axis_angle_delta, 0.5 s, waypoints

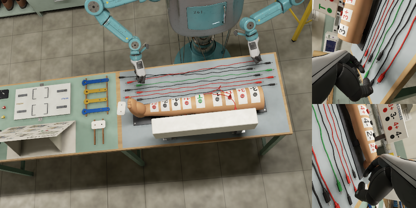R 331 -410 101, 17 -36 -92, 94 34 4, 8, tips 18 31 107, 18 63 108, 6 43 74. L 269 278 61, 3 45 -89, -100 7 0, 8, tips 18 -31 107, 18 -63 108, 7 -43 75. Base. Camera 1070 -141 1808, -32 -10 -94, 8 99 -13

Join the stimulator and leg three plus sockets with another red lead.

right position: -2.7 -6.4 -4.0; rotation: -0.27 0.11 -0.96 14.5; gripper: 0.8; thumb: 0.0 0.0 0.0; index: 0.0 0.0 0.0; middle: 0.0 0.0 0.0
left position: 0.0 0.0 0.0; gripper: 0.8; thumb: 0.0 0.0 0.0; index: 0.0 0.0 0.0; middle: 0.0 0.0 -0.1
base: 0.0 0.0 0.0
